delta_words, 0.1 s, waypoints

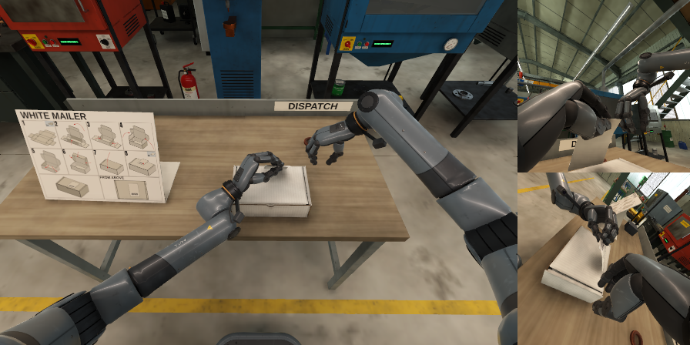R 197 512 480, 0 100 0, -98 0 19, 26, tips 17 26 124, 25 68 124, 6 69 124, -15 69 121. L 56 497 439, 89 28 36, -3 83 -56, 0, tips 17 -43 123, 24 -55 124, 6 -53 124, -13 -51 120. Base. Head 0 50. Camera 1465, 0 77 64, 100 0 0

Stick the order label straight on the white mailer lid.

R left 47 down 4 away 2 tipaway 0t500500500i500500500m500500500r500500500 L down 30 near 22 tipnear 1 tipright 1t502483493i499515493m500509495r500502499 B500500500 E501500
